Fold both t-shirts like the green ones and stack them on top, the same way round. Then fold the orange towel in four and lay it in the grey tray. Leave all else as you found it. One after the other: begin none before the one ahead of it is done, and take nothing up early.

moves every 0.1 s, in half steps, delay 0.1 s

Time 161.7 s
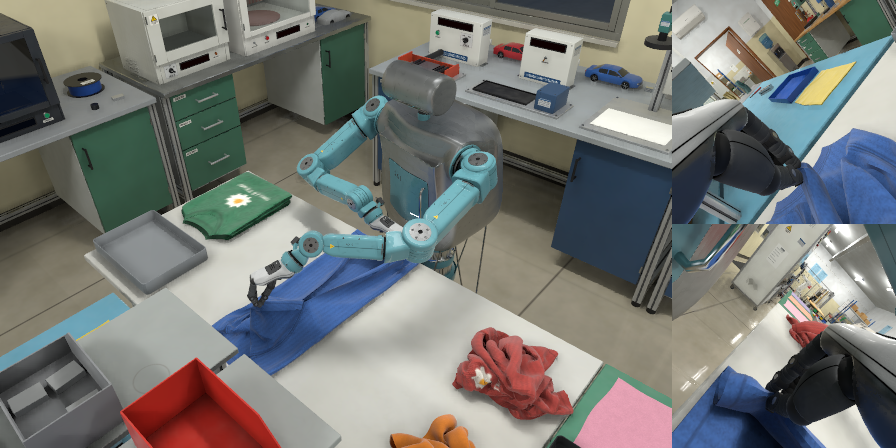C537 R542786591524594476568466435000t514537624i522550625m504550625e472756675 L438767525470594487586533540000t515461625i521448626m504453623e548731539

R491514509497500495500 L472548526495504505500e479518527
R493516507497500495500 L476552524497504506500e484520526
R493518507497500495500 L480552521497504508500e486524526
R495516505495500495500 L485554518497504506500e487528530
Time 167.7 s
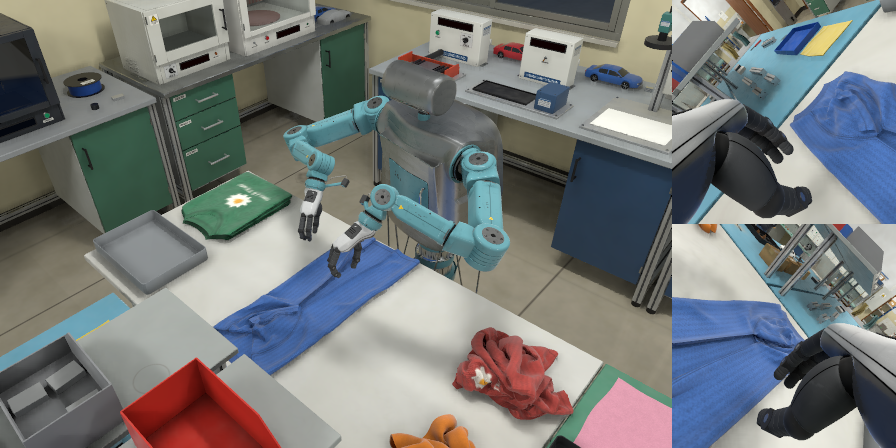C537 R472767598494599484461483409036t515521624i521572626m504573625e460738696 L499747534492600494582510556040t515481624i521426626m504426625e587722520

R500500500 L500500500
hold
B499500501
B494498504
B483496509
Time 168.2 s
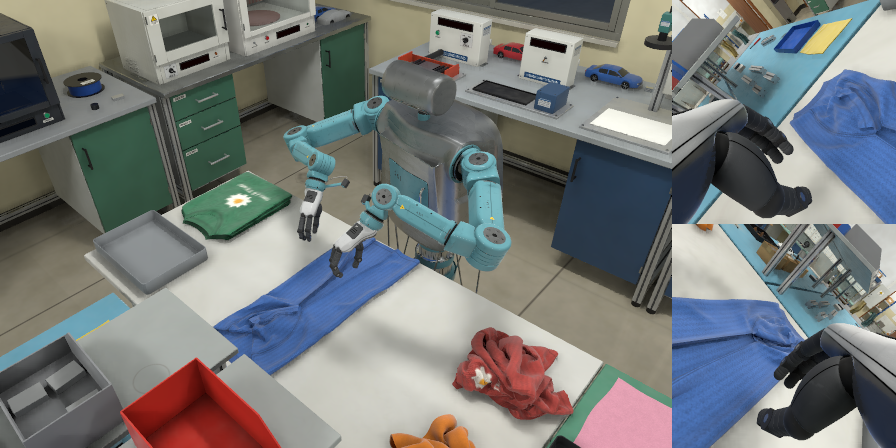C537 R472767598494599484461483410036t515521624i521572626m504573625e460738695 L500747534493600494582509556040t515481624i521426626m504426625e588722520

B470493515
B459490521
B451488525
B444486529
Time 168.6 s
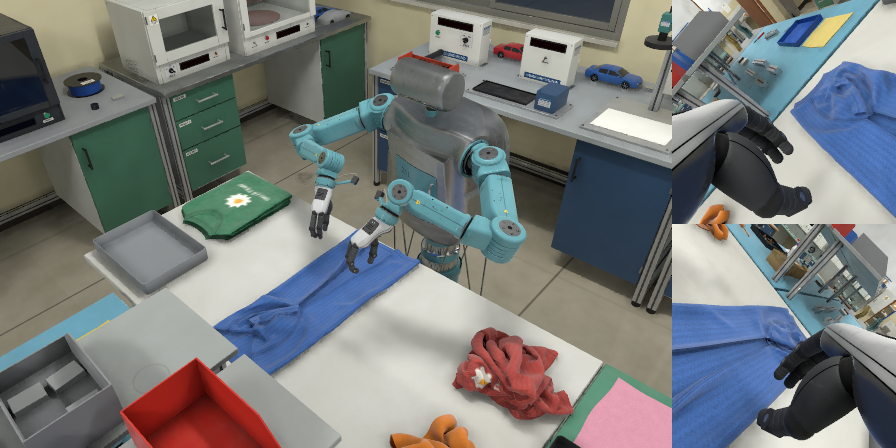C537 R483767602494599484465483408036t515521624i521572626m504573625e466738699 L513747539493600494580509560040t515481624i521426626m504426625e602722529

B440485531
B439484532
B440484531
B444486530
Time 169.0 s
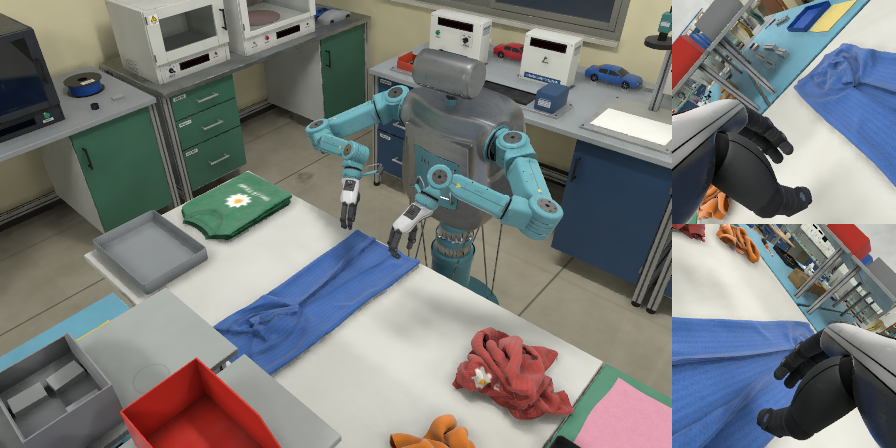C537 R506767613496599484473483405036t515521624i521572626m504573625e481738708 L543747554493600493574509567040t515481624i521426626m504426625e631722551

B451488526
B459490522
B469492516
B481495510
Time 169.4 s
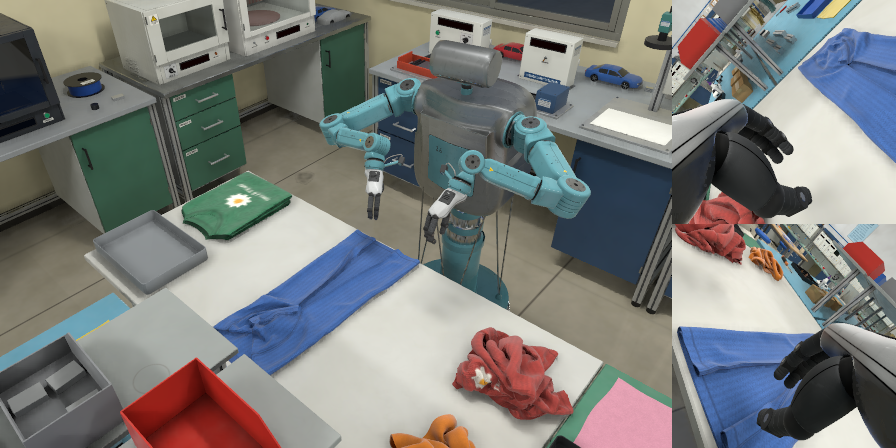C537 R526767625497599483481483403036t515521624i521572626m504573625e492738717 L567747568494600493568510573040t515481624i521426626m504426625e655722573

B492498504
hold
hold
hold
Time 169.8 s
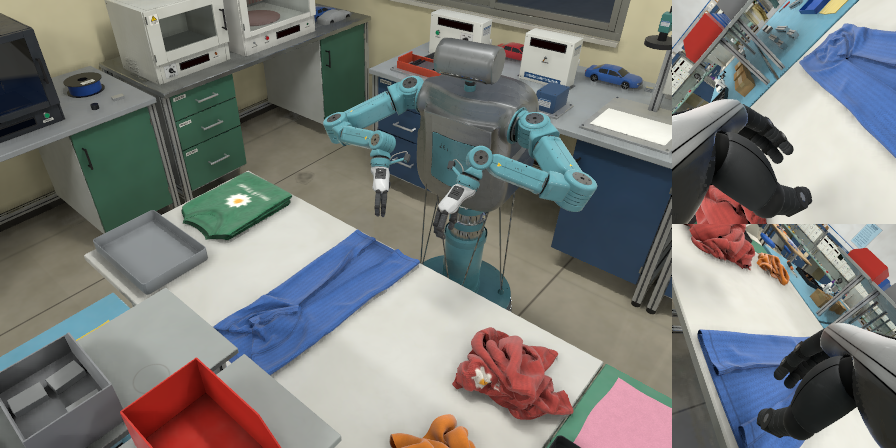C537 R530767627497599483483483403036t515521624i521572626m504573625e494738719 L572747572494600493567509574040t515481624i521426626m504426625e660722578

hold
hold
hold
R493504503496504501500t500495500i500505500m500505500 L479514507495506505500t500506500i500494500m500494500
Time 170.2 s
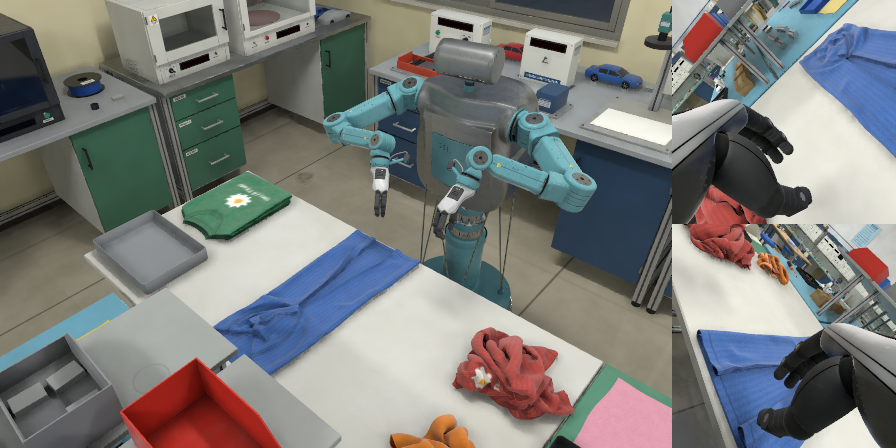C537 R529767627497599483483483403036t515521624i521572626m504573625e494738719 L571747571494600493567509574040t515481624i521426626m504426625e660722578

R487508506493508503500t500489500i500511500m500511500 L457528515492512511500t500511500i500488500m500489500
R482516509489512502500t500484500i500516500m500515500 L445542526490516515500t500514500i500486500m500486500
R480520509487514504500t500487500m500512500 L443550529487518516500
R480528511487516504500 L446558534485520520500
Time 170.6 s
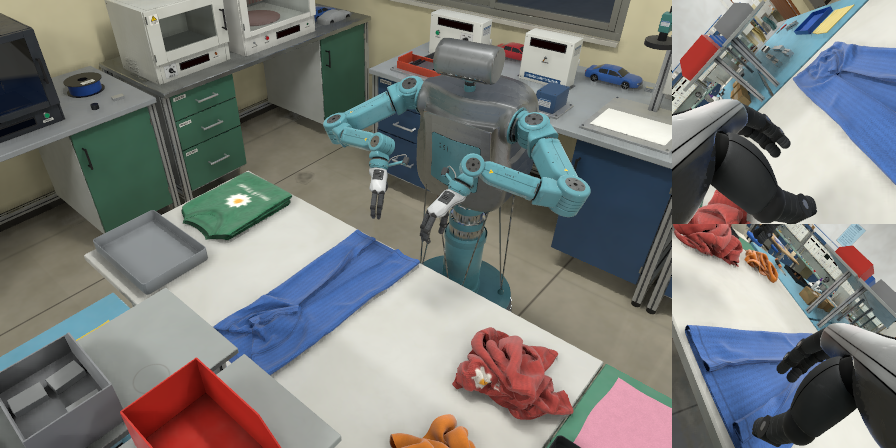C537 R526770628495597478477477405060t515510625i521585626m504585626e495741722 L562754575486598487572519567063t515492624i521414626m504414626e657726578

R478534513487518504500 L452566537482520521500
R477538515485518506500 L461574540485518520500
R479542517485518506500 L471576542487516518500e499552518
R481546519485516506500 L483580546490510515500e503554521
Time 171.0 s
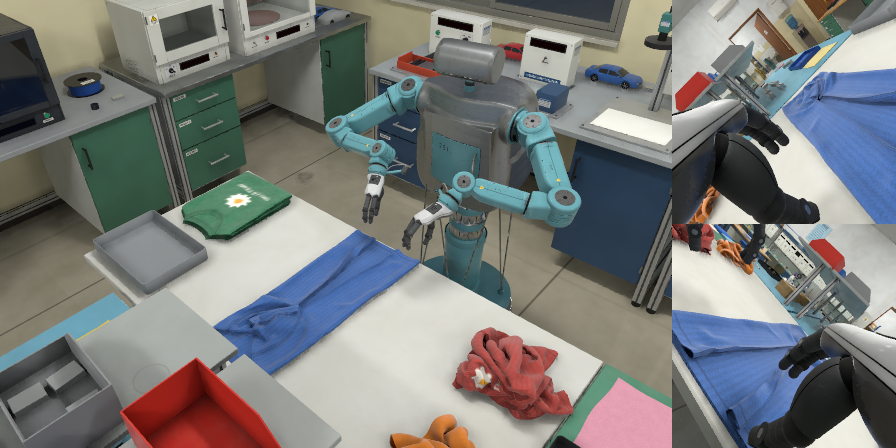C537 R521777631488594469466467412069t515504624i521589626m504589626e497747729 L552768583470593479576536553069t515495624i521411626m504411625e655737581

R481550519485514508500 L494582548492506513500e504558525
R483554518485512508500 L506580550494504511500
R485554516487510506500 L515576547494504509500
R488550514489508506500e518524527 L519566544495504507500
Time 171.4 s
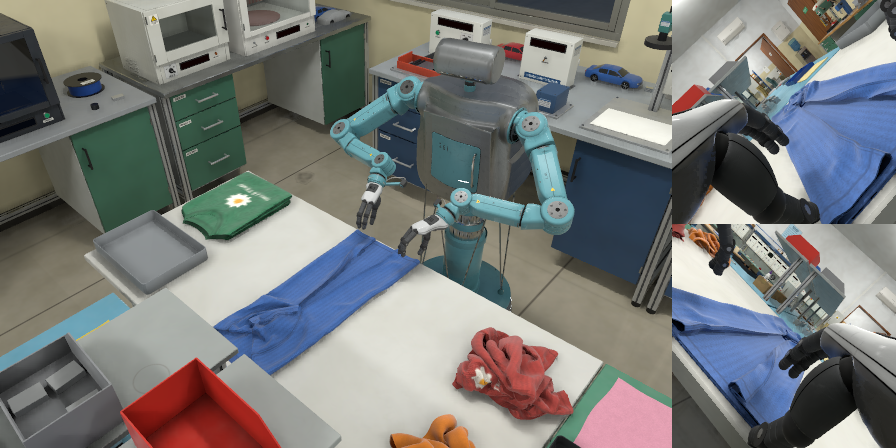C537 R517787634480590460459456420069t515504624i521589626m504589626e501755737 L551785593461589476575546547069t515495624i521411626m504411625e656749586

R490544513491506507500 L520556538495504505500
R495526507 L513532520497502504500
R497510504498502500500 L505512507
hold
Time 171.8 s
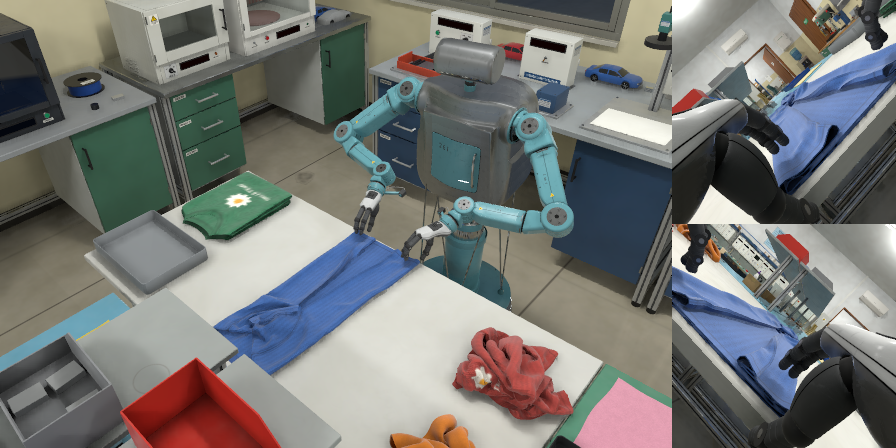C537 R515794636476587456458450424069t515504624i521589626m504589626e504759742 L554794599457587474574550544069t515495624i521411626m504411625e659757591

R500500500500500500500
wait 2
L498500498
R500500498
L498500498
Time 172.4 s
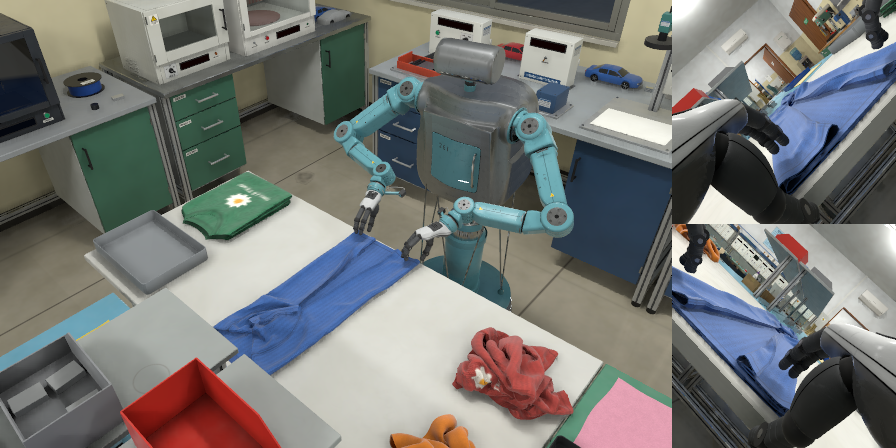C537 R515795636476587456458450424069t515504624i521589626m504589626e504759742 L554795599457587474574550544069t515495624i521411626m504411625e659757591

hold
hold
hold
R500506498 L500508498
R498514498 L500516498
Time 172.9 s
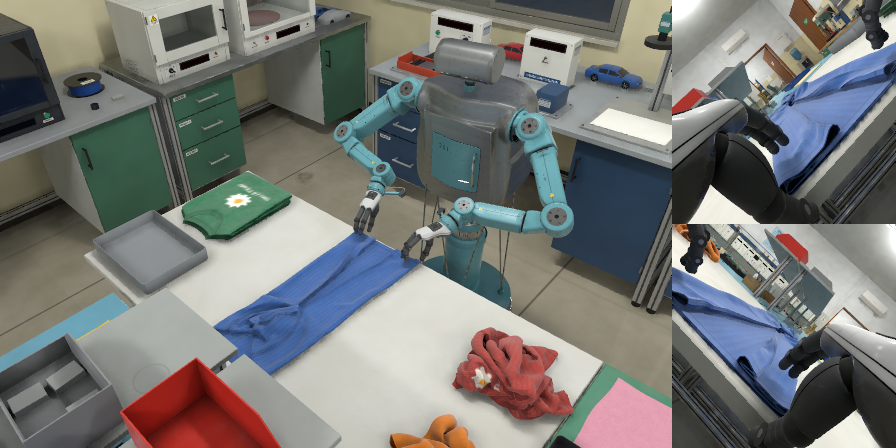C537 R515795636476587456458450424069t515504624i521589626m504589626e504759742 L554795599457587474574550544069t515495624i521411626m504411625e659757591

R499522496 L500522498
R499524496 L500522498
R499522496 L501522496
R499518496 L501518496
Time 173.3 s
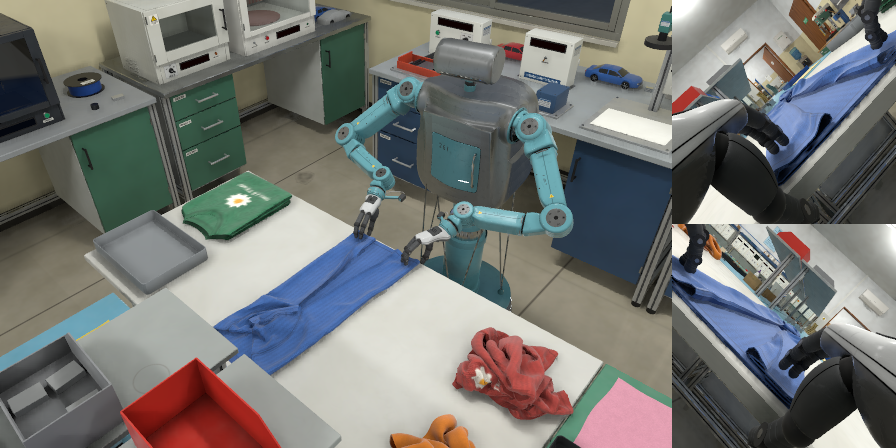C537 R515799635476587456458450424069t515504624i521589626m504589626e505761741 L554799598457587474574550544069t515495624i521411626m504411625e660758592

L500510498e498500500
R500504500 Le496498497
hold
L500500500
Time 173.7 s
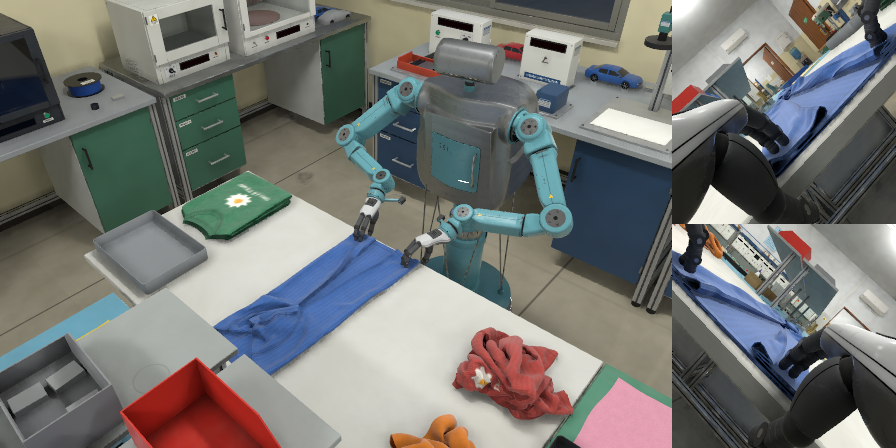C537 R515801635476587456458450424069t515504624i521589626m504589626e506762741 L554801598457587474574550544069t515495624i521411626m504411625e660759593

hold
hold
R498500500
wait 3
R498502500
R498504498 L498502500
L498504500
R500504498 L498504500
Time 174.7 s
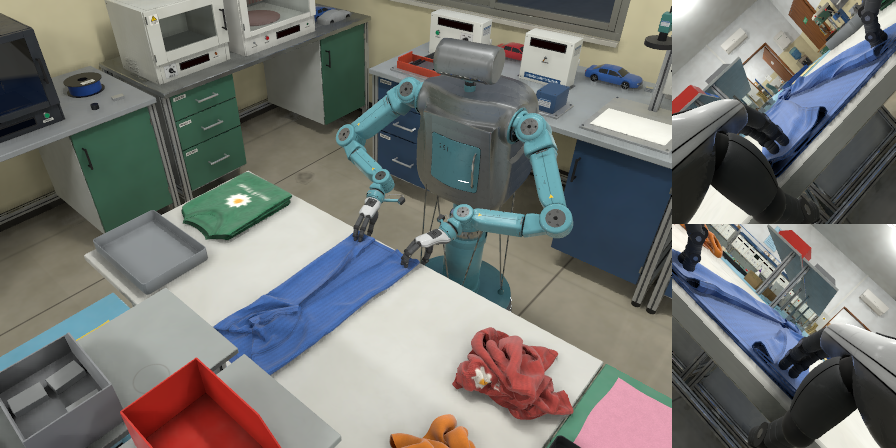C537 R514801635476587456458450424070t515504624i521589626m504589626e506762741 L554801598457587474574550544069t515495624i521411626m504411625e659759593

L498504498
hold
hold
L500502500
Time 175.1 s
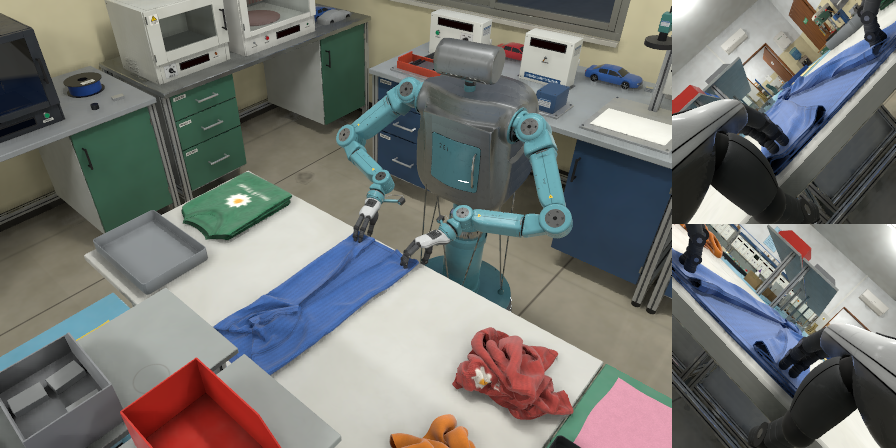C537 R515802635476586456458450424070t515504624i521589626m504590625e506762741 L553802597457587474574550544070t515495624i521411625m504410625e659759593

Ri500500499 Li500499500
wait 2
Rm500500499
R502502500 L502502502
R504504503 L503502505i500501500
R507504507i500500501m500499500 L507504507
R511504510i500499501 L509506509500500500500
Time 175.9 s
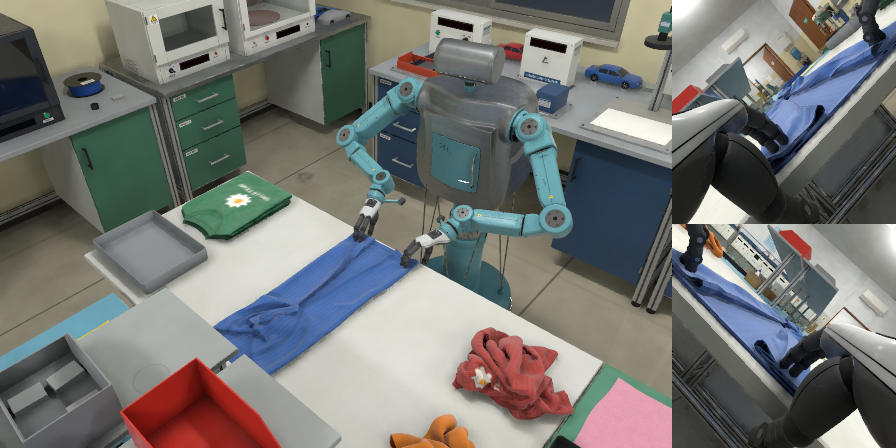C537 R515802635476586456458450424071t515504624i521590625m504590625e507763741 L554802598457587474574550544071t515496624i521410625m504410625e660759593

R512506512 L510506512m500502500
R512508512m500498501 L510508512
R512510512i500497500m500497501 L512508512
R512510512 L512510514i500503500m501504500
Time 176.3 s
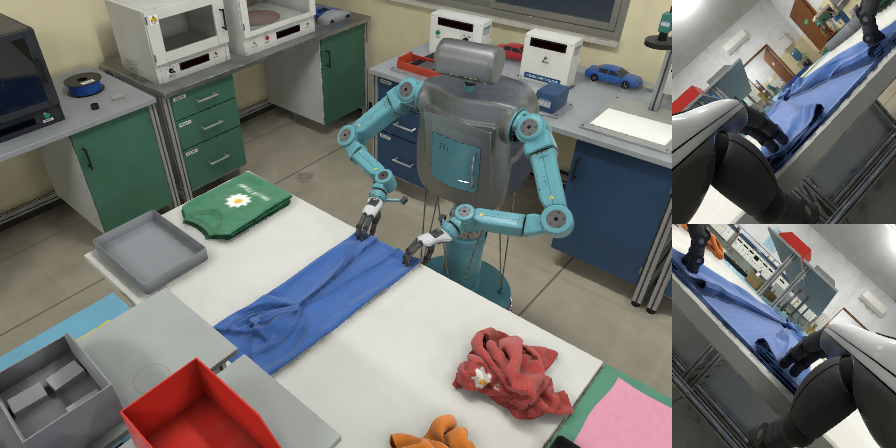C537 R517802637475586456458449425072t515504624i521591625m504592625e507764743 L556802600456586474574551544072t515496624i521409625m504409625e661760594

R514512514i500495500m500495500 L512512514i500504500
R516514515m500494500 L514512514
R514514514m500493500 L514512514i500505500m500506499
R514514514i500494501 L512514512
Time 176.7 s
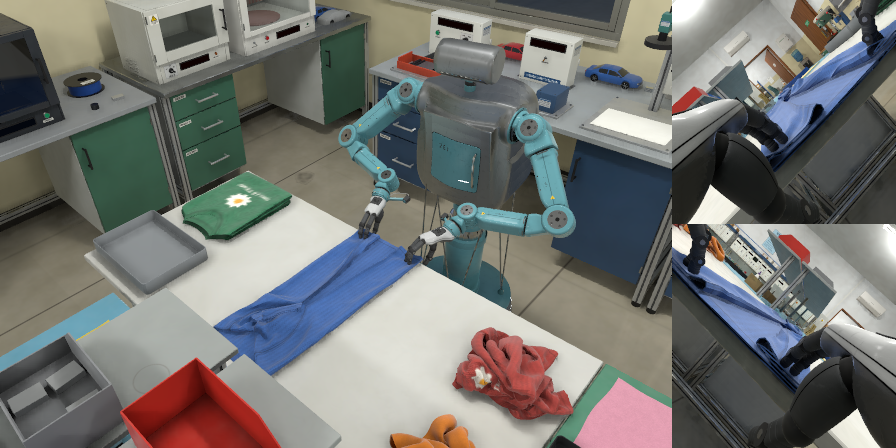C537 R520803639475586455458448425073t515504624i521592625m504593625e509765745 L558803603456586473574551544073t515496624i521408625m505408625e663761595

R512516512i500493501m500492500 L510514512i500506500m500508499
R510516512m501491500 L511514510m500508500
R509516509i500492501m501490500 L509514508i500507501
Li500507501m500509501
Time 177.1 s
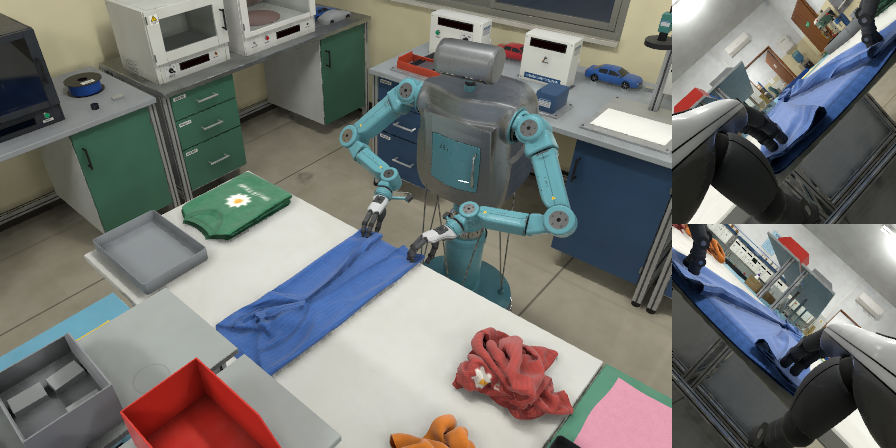C537 R522803641475585454458448426073t515504624i521592625m504593625e510765746 L560803605455585473573552544072t515496624i521409625m504408624e664762596

Ri500491501m500489500 Li500508501
Rm500489500
Ri500490500m500488499 Li500508501m500510500
Li500508501m500510500
Ri500490500m500488499 Li500509501
Lm500511500
Rm500489500
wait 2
Li500508500
hold
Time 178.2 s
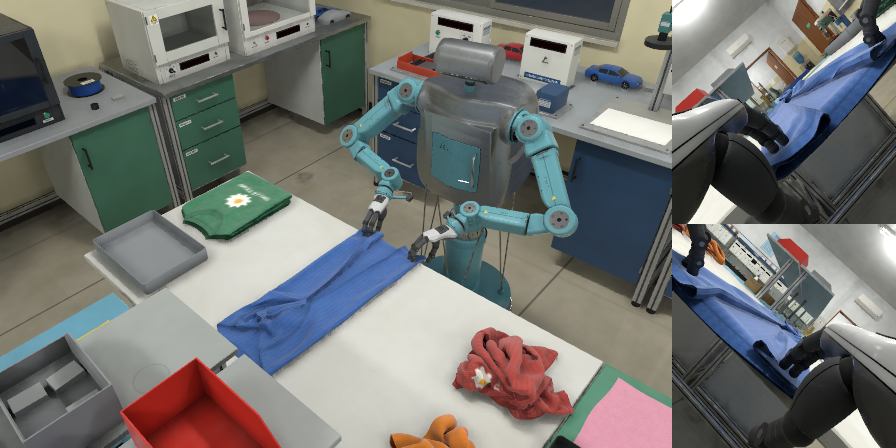C537 R522802642474585454459447426070t515504624i521589625m504590625e510765746 L560802605455585473573553544070t515496624i521411625m504410625e665762596

hold
Rm501489500 Lm500510499
L504518503
R505518507 L507516505
R508516511 L511516510
R510518514 L511516510
R510518512 L511516510i501507500
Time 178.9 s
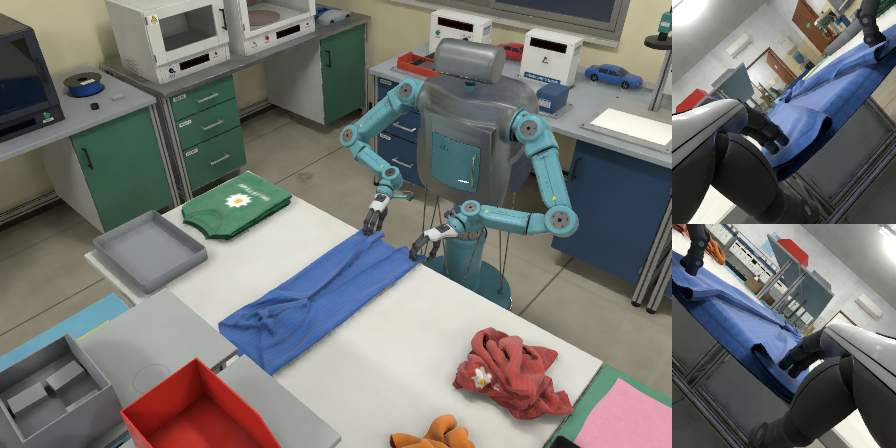C537 R523802643474585454459447426069t515504624i521588625m505589625e510765747 L561802606455585473573553544069t515496624i521412625m504411625e665762596

Ri500494501 Li501506500m501509500
hold
Ri500495500m500490499 Lm501508500
hold
Li500504500m500507500
hold
Rm499491500
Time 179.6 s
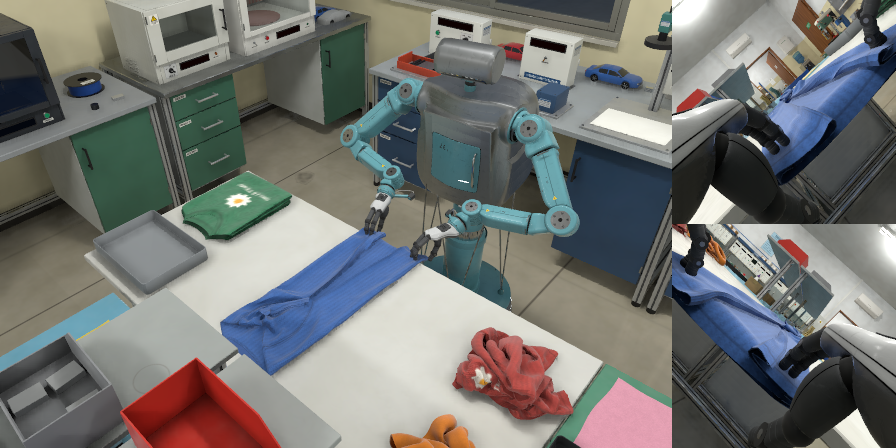C537 R524802644474585454459447426069t515504624i521588625m504589625e510766748 L562802607455585473573553544069t515496624i522412625m504412625e666762597

R501518504504500499500i500496501 L502518502503500496500i499503501m500507500
R501518504498500502500 L504516503499500504500m500506500
R501518504491500505500 L504516503494500509500
R501516504485500508500i500496500 L502514500492500515500
R501514504482500509500 L502512500489500518500i500503500
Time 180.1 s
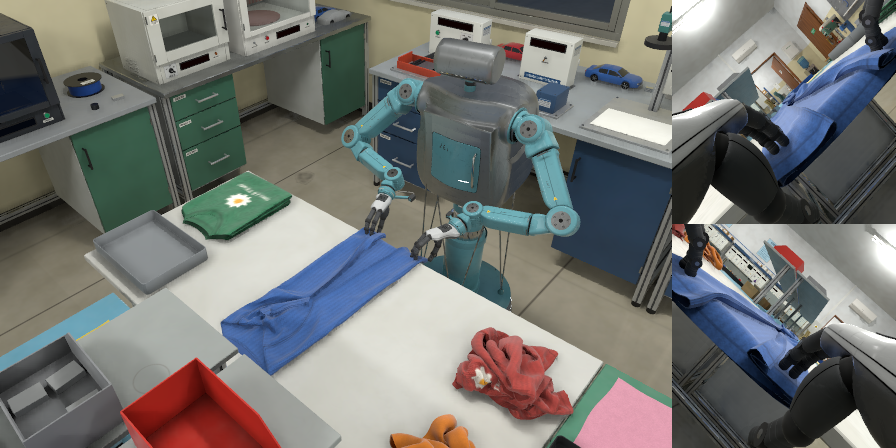C537 R524803644472582450460443428069t515504624i521588626m503588625e512767749 L562803608451582470570557542069t515496624i521412626m504412625e667764598

R501510504478500513500m501493499 L502508502486500522500m500505500
R500508502473500514500i500499500 L500506502486500526500i500501500m500504500
R500506500471500516500i500502500m501497500e518514501 L498504502485500530500m500502500e499518520
R502504500471500516500i500504500m500499500 L498502500483500530500i500497499m501500500
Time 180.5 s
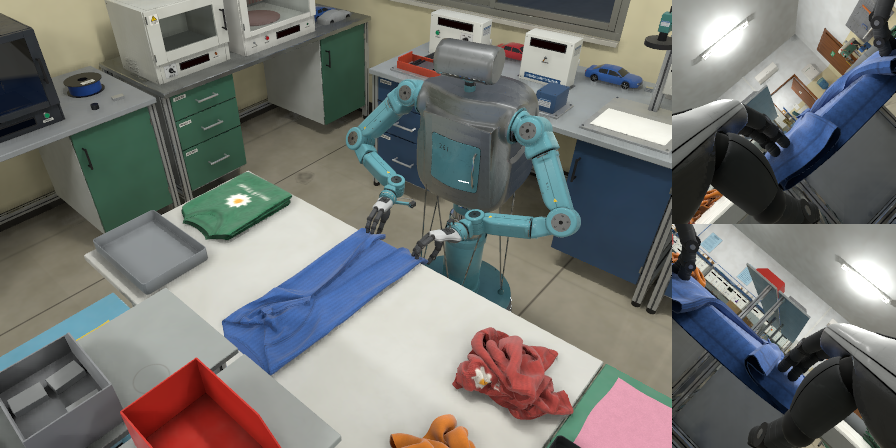C537 R524803644465569437467428440065t515504624i521585626m504583625e516770752 L562804608438569463560572536066t515496624i521414626m504415625e670768603

R500502498471500516500m500502500 L498502500481500529500m500496500
R498502498471500518500m500506500 L496502499481500529500m500495500
R497502495469500517500m500506500 L494502499483500530500
R497504493471500516500m500505500 L492504497485500528500
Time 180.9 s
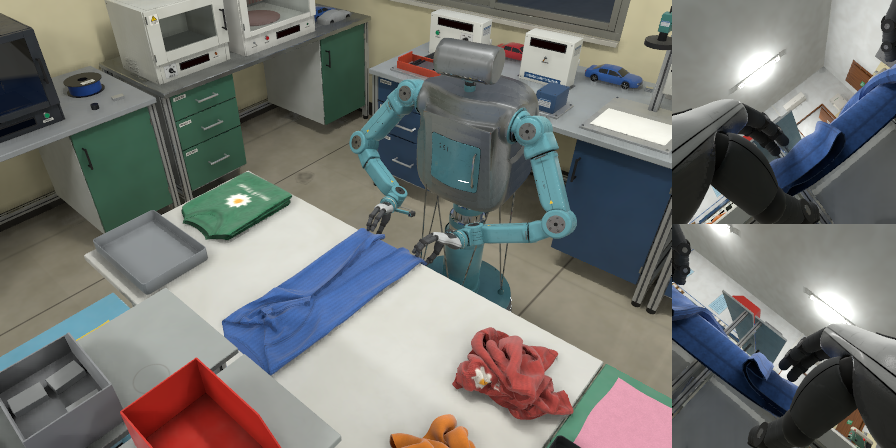C537 R524803643457549424476413457067t515504624i521589626m504584625e520773751 L561803607425549455542587525068t515496624i521412625m504413625e668772607

R495504493475500514500 L492504497486500526500m500499500
R495502493478500513500 L492502497486500522500
R497502493480500511500 L494500497489500518500
R497502493485500508500 L494502497492500515500
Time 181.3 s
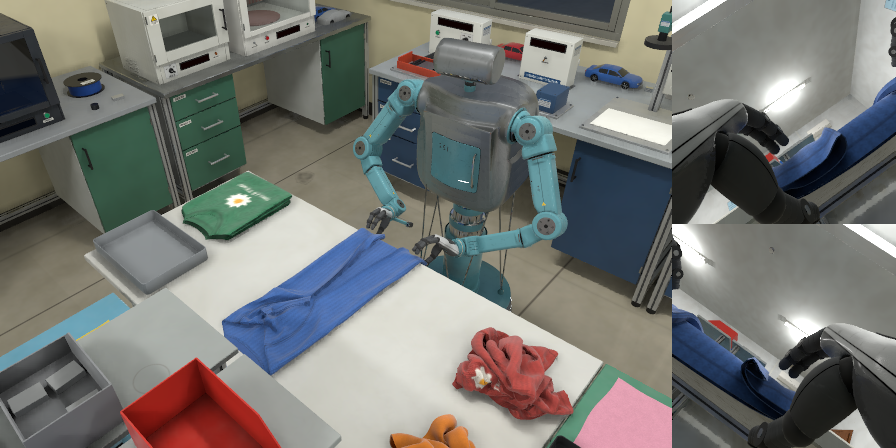C537 R523803642453528416487404475069t515504624i521589626m504589625e523777745 L559803606418528451524596515069t515496624i521411625m504411625e662775610

R499502496491500505500 L496502497494500509500
hold
hold
R494500499491502505500 L498506498495498507500
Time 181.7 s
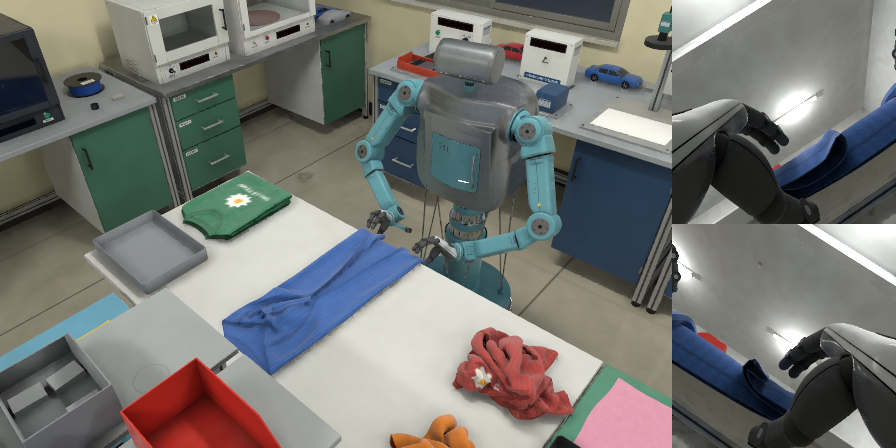C537 R523803641453520414490402483069t515504624i521589626m504589625e525778742 L558802606416520450517598510069t515496624i521411625m504411625e659777612

R492500497482502509500 L497510495489498517500
R493502495480502511500 L495508493489500518500
R493500495482500509500 L495502493489500517500
R493498495484500510500 L495498493489500517500
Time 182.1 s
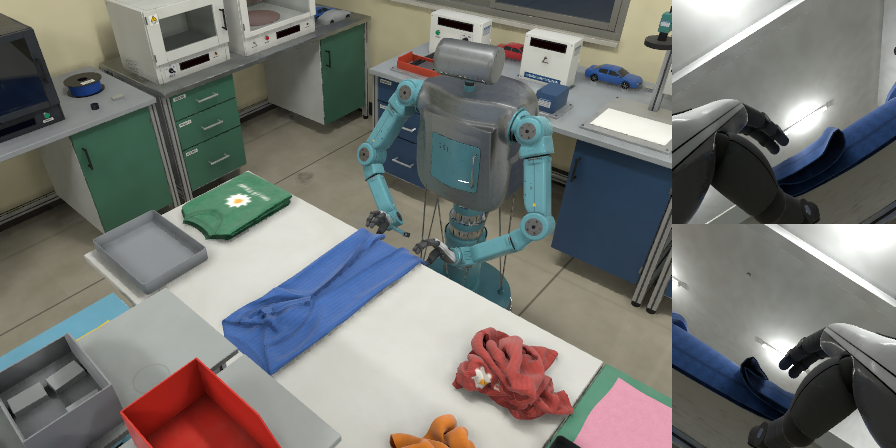C537 R521802640451508413496400493069t515504624i521589626m504589625e527780738 L558803605415509449507600505069t515496624i521411625m504411625e654779614

R494496497487500508500 L497496495492500515500
R498498498491500505500
hold
L500500500500498502500
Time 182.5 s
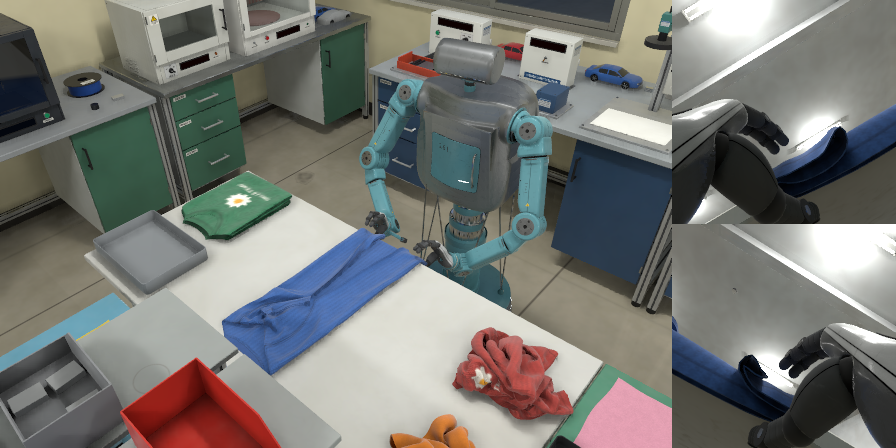C537 R520801639451497413501400503069t515504624i521589626m504589625e529781733 L557802604414497449498600499069t515496624i521411625m504411625e649780616

hold
L500500500500500500500
hold
hold
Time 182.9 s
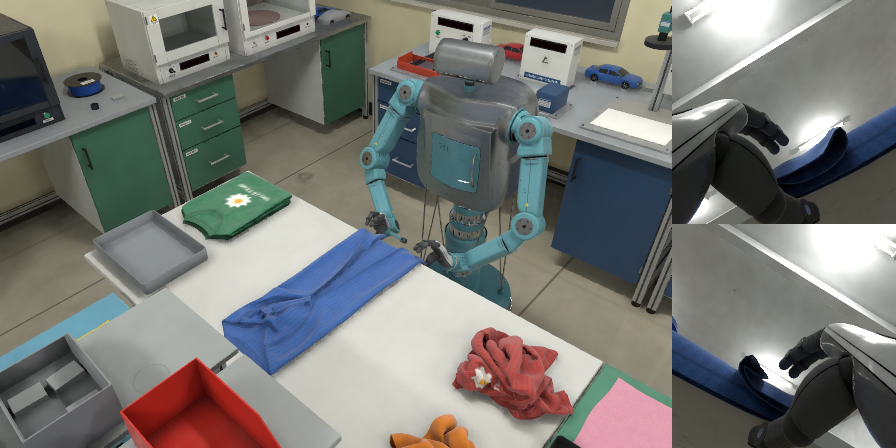C537 R520801639451497413501400503069t515504624i521589626m504589625e529781732 L557802604415497448497600499069t515496624i521411625m504411625e649780617

R500498500t500503500i500499499m500497500 L498498500t500496500i500505500m500503500
R502494500t500508500i500494499m500492500 L498494500498502500500t500490500i500510500m500508500
R504492503t500512500i500489500m500488500 L502492502t500487501i500514501m500512500
R505494507t500512500i500487500m500488500 L505490505500500500500t500488500i500513500m500512500
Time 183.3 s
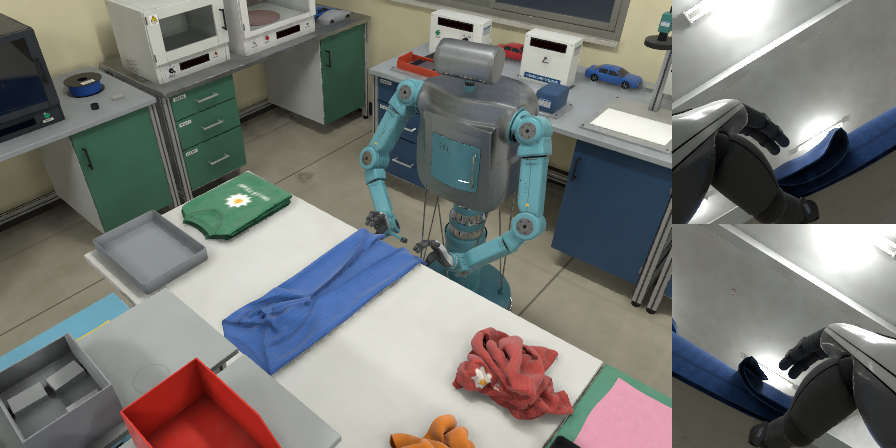C537 R521800639451497413501400503064t515507624i521587625m504586625e529781733 L557801604414497449497600498062t515492624i521416625m504414625e649780616

R505494507t500511500i500488500m500489500 L507490507502500498500t500490500i500505500m500511500
R507494507502500498500t500504500i500495500m500495500 L507492507503500496500t500498500i500504500m500505500
R507494507507500497500t500502500i500496500m500496500 L507492507503500494500t500498500m500504500
R507492507509500497500t500503500 L507492507503500492500i500501500m500501500
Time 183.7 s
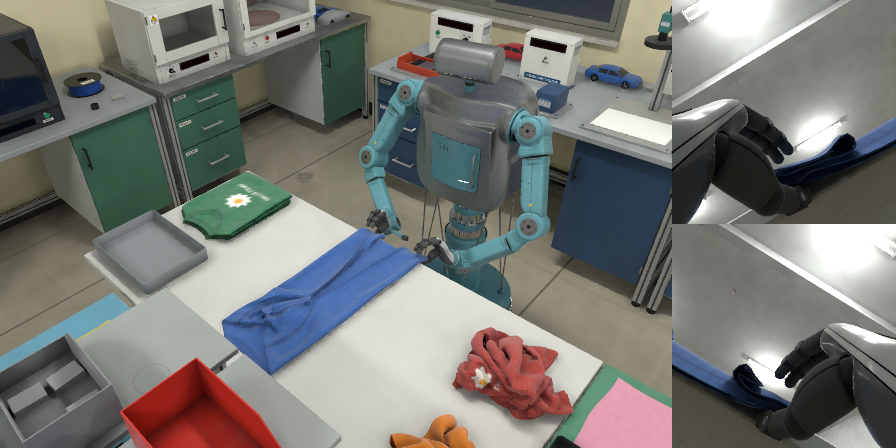C537 R522799641451498413501400502038t515520625i521573625m504573625e528780735 L558799605414498449499600499038t515480624i521426625m504427626e652779615

R505490505507500497500t500505499i500496500 L505492505503500492500t501490498i500506499m500504499
R504492503507498495500t500501500i500499500 L501492504505500493500t500498500i500502500m500501500
R500494500509498495500t500505499i500496500m500498500 L500492502505500493500t500491498i500507499m500504499
R500494498509500495500t500499500i500501500m500501500 L498492500505500493500t499503500i500498500m500499500
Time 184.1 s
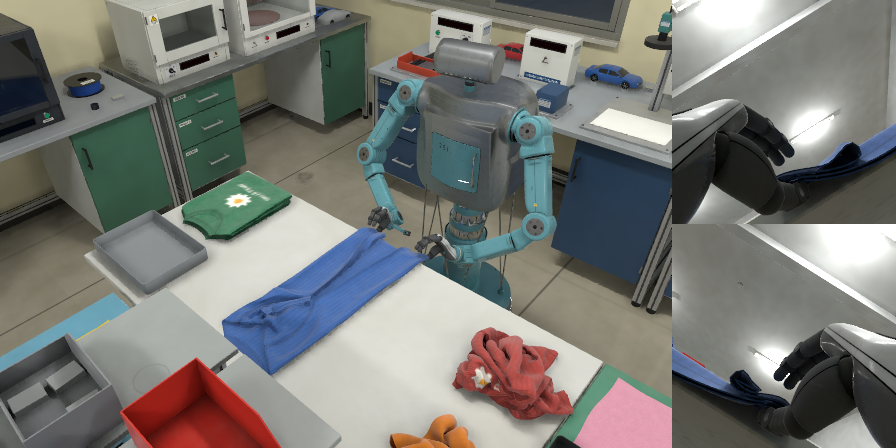C537 R523798642451504413498400496033t515523624i521570625m504571625e526779739 L559798606414505449504600502029t516475624i521431625m504430625e656778613

R497494495507500497500m500501500 L497494495503500492500t500502500
R495494493505500497500 L495494493t500504501
R495496495 L495496493500500498500t500502501
hold
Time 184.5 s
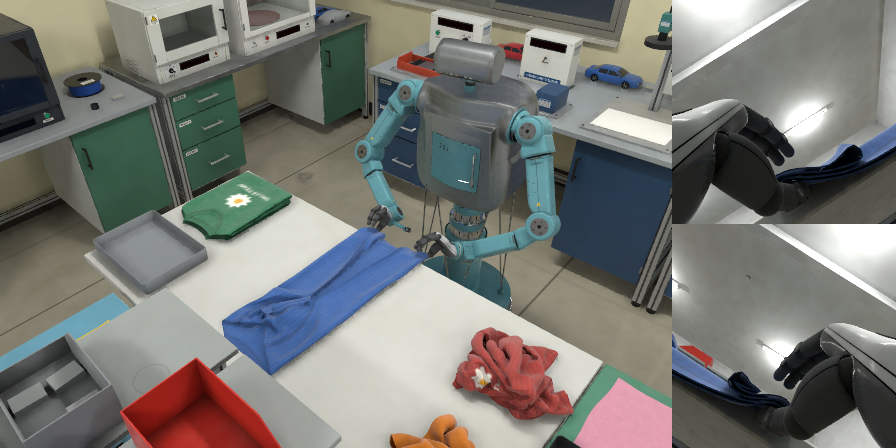C537 R522797641452510413495401491034t515522624i521571625m504572625e524778741 L558797606415510449509599505032t515477624i521430625m504429625e658777611

hold
hold
Rt500504500i500495500m500495500 Lt500494500i500504500m500504500
hold
Ri500495500 L500502500m500504500
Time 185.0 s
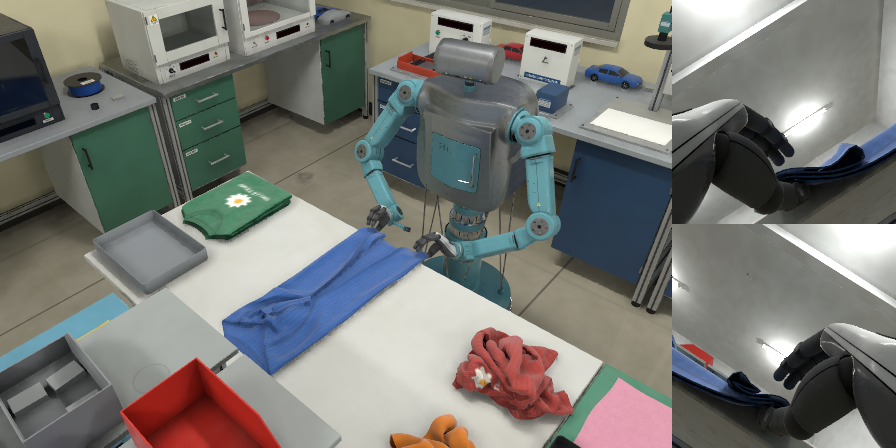C537 R522796641452511413495401491031t515524624i521569625m504570625e524778741 L558796605415511449509599505029t515475624i521431625m504431625e658776611

Rt500503500i500495500m500495500 Lt500495500i500504500m500504500
Rt500503500i500495500m500495500 Lt500496500m500504500
Rt500503500i500495500 Lt500496500i500504500m500504500
Rt500503500i500495500m500495500 Lt500496500i500504500m500504500
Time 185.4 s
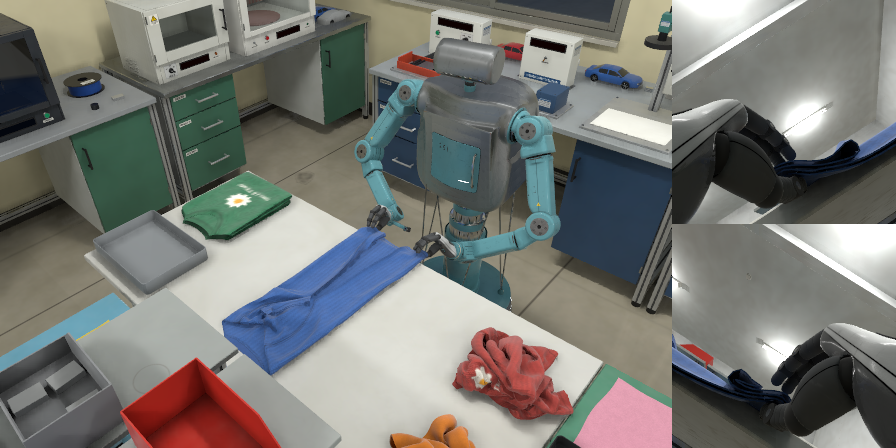C537 R522796641452511413495401491021t515527624i521563625m504563625e524778741 L558797605415511449509599505019t515470624i521435625m505436625e658777611

Rt500504500i500495500m500495500 Lt500496500i500504500m500504500
Ri500495500m500495500 Lt500496500i500504500m500504500
Rt500504500i500495500m500495500 Lt500495500i500504500m500505500
Rt500504500i500495500m500495500 Lt500495500i500504500m500505500
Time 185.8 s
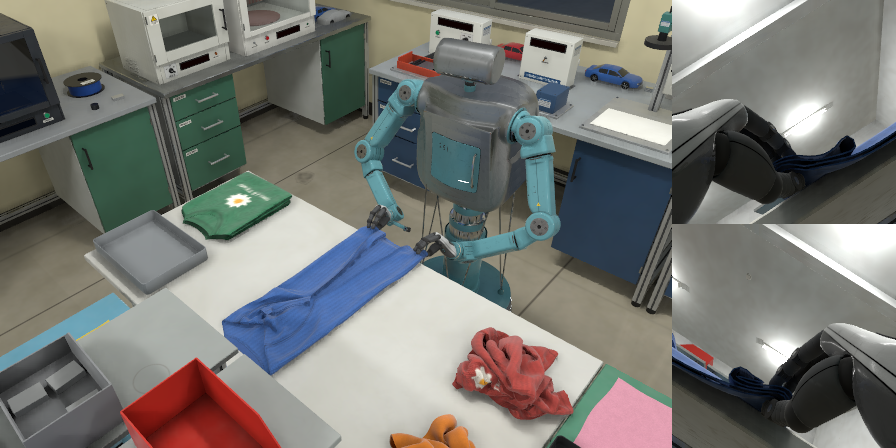C537 R522796641452511413495401491011t516531624i521557626m504558625e524778741 L558797605415511449509599505010t515465625i521440625m505441625e658777611

Rt499504500i500494500m500495500 Lt500495500i500504500m500505500
Rt499504500i500494499m500495500 Lt500495500i500504500m500505500
Rt500504500i500494499m500495500 Lt500495500i500505500m500505500
Rt500505500i500495499m500495500 Lt500493499i500505500m500505500
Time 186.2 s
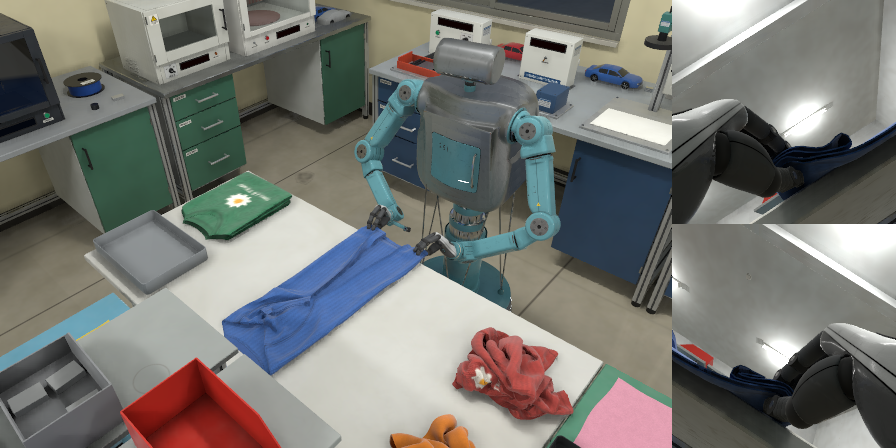C537 R522796641452511413495401491003t515534625i521551626m504553626e524778741 L558797605415511449509599505002t516462625i521443626m505445626e658777611

Rt500506500m500494500 Lt500494499i500506499m500506499
Rt500507498i499495498m500497498 Lt500497499i500507499m500507499
Rt501518494i498488495m500493496 Li500508498
Rt502528489i498481492m501489494 Li500508498m500503498
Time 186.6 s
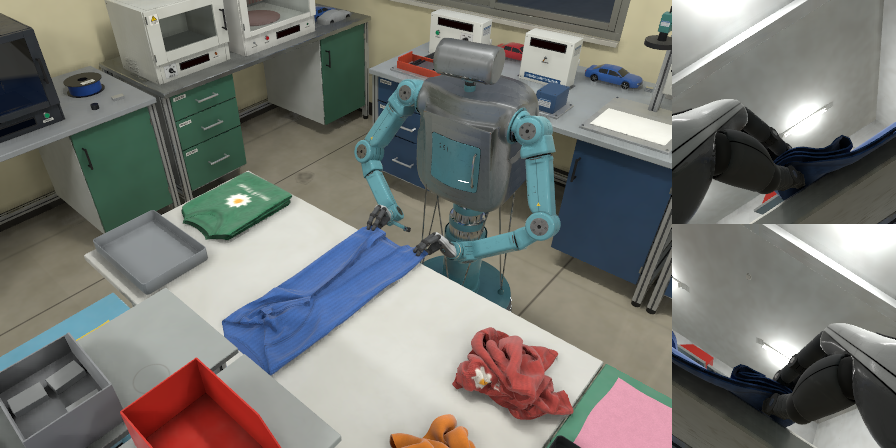C537 R522796641452511413495401491001t515535625i521551626m504551627e524778741 L558797605415511449509599505001t515464626i521446627m504449627e658777611

Rt503530487i498479490m501488493 Lt501483495i499508497m500505497
Rm501488494 Lt502473490i498513494m500508495
Lt503465485i497518491m501511494
R500502500
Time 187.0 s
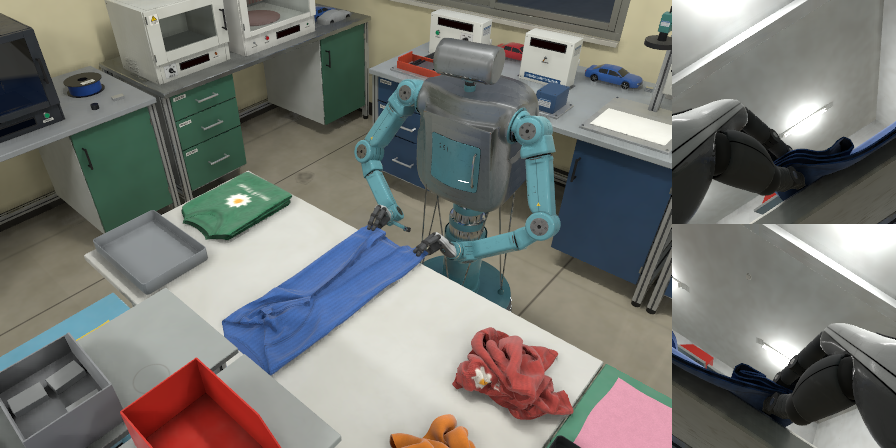C537 R522796641452511413495401491000t516535625i521549625m507551627e524778741 L558797605415511449509599505000t515463626i521448626m503449626e658777611

Lt503467486
R500502500 L500502500
R500502500
R500502500 L500502500
